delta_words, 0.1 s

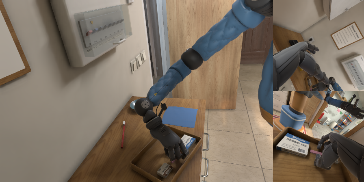R 68 543 513, 12 99 -10, 55 -15 -82, 9, tips 17 29 107, 25 64 109, 6 44 75, -13 40 67. L 154 284 184, -42 -11 90, 90 -13 41, 96, tips 17 13 122, 29 -106 124, 6 -107 125, -18 -107 121. Camera 1436, -7 44 90, 99 15 0

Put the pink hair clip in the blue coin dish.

R left 4 down 6 away 3 tipaway 3 tipleft 4 open 1t500500500i501500500m500500500r500500500 L right 0 tipaway 0
